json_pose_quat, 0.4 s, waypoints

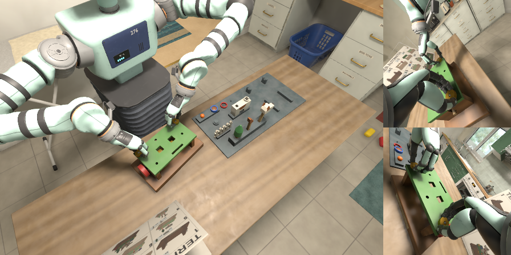R 436 -223 119, 0 0 -100, 90 45 0, 15, tips 14 26 104, 20 53 104, 6 55 105. L 425 -53 120, 0 0 -100, -20 98 0, 16, tips 13 -26 103, 20 -54 105, 5 -56 105. Base. Camera 767 -285 699, -40 37 -84, 69 73 -1
{"right": {"position": [0.436, -0.223, 0.119], "rotation": [0.002, -0.527, -0.850, -0.001], "gripper": 0.015, "thumb": [0.014, 0.026, 0.104], "index": [0.020, 0.053, 0.104], "middle": [0.006, 0.055, 0.105]}, "left": {"position": [0.425, -0.053, 0.120], "rotation": [0.001, 0.102, -0.995, -0.001], "gripper": 0.016, "thumb": [0.013, -0.026, 0.103], "index": [0.020, -0.054, 0.105], "middle": [0.005, -0.056, 0.105]}, "base": [0.000, 0.000, 0.000]}

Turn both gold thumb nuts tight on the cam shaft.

{"right": {"position": [0.438, -0.222, 0.119], "rotation": [0.000, -0.681, -0.732, -0.001], "gripper": 0.000, "thumb": [0.015, 0.046, 0.096], "index": [0.019, 0.044, 0.102], "middle": [0.005, 0.042, 0.100]}, "left": {"rotation": [0.002, 0.103, -0.995, -0.001], "gripper": 0.000, "thumb": [0.015, -0.050, 0.094], "index": [0.018, -0.041, 0.100], "middle": [0.004, -0.042, 0.099]}}
